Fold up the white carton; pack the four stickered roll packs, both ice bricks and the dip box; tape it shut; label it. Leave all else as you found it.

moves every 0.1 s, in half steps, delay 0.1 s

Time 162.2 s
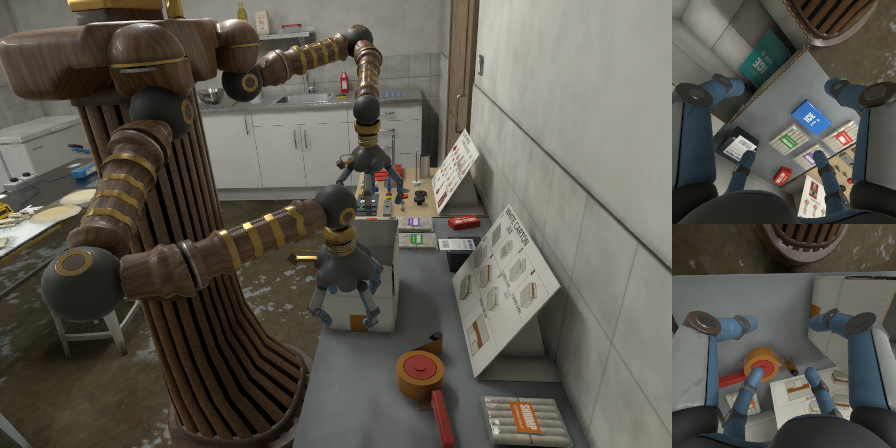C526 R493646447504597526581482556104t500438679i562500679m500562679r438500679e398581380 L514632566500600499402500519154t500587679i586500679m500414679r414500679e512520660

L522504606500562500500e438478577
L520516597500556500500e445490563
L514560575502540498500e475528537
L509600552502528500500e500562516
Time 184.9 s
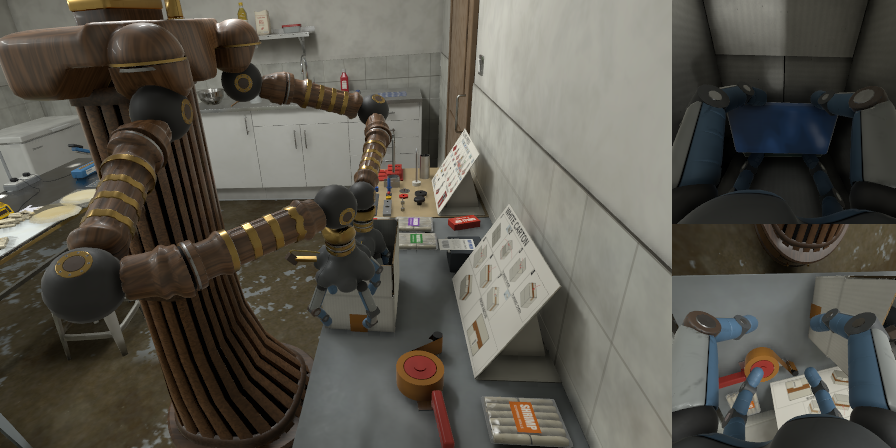C526 R493647447504597525581482556104t500438679i562500679m500562679r438500679e398581381 L506686531500600500419500441113t500564678i556511677m492431678r431489678e522574625

Lt500506500i508496500m503494500r494504500
Lt500513501i521495501m505487501r488505501
Lt500517501i528491501m506483500r483506500
Lt500510500i518493501m505488500r490507500
Lt500504500i506496500r498505500
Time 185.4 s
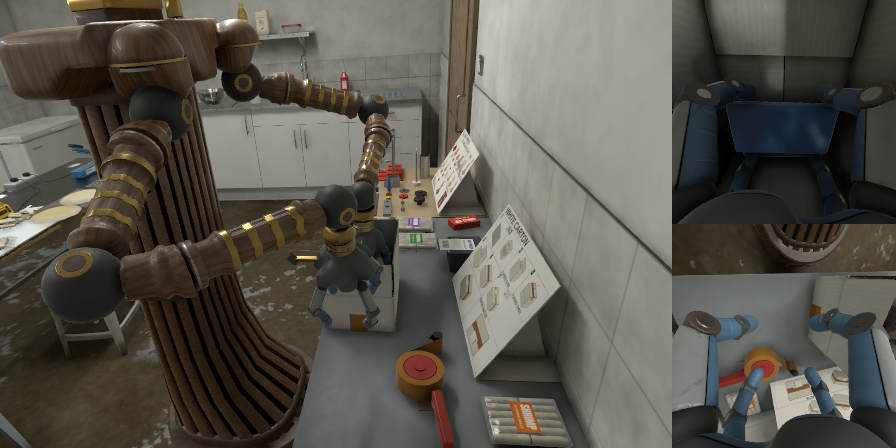C526 R493646447504597525581482556104t500438679i562500679m500562679r438500679e398581381 L506685531500600500419500441138t500577678i575505678m497419679r419494679e522574625

Li498498500m501501500r503503500
Lr505501501
hold
L498498500502500498500m500503500
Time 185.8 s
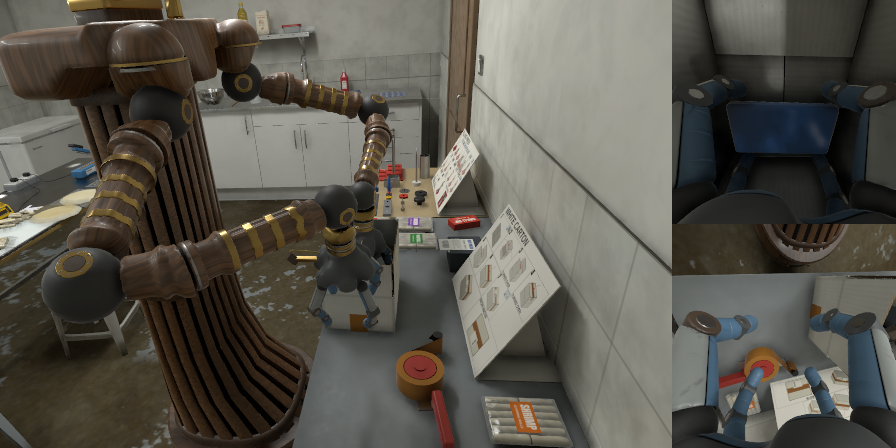C526 R493647447504597525581482556104t500438679i562500679m500562679r438500679e398581381 L506685531500600500419500441146t500581678i581500678m500415679r417500679e522574625

L500488498515502496500i500500501m500504501
L501480494529506496500e522470412
L499478490535504495500m500502500
L497482490535502493500t500498501i497500500m500502500r502500500
